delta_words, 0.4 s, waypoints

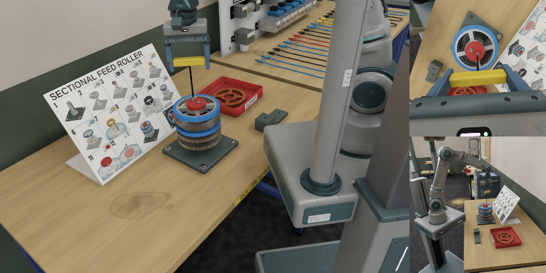R -70 390 867, 1 100 0, -100 1 4, 89. Base. Camera 682, -4 59 80, 100 7 0

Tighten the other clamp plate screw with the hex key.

R left 1 down 3 near 1 ccw 43 close 10 B500500500
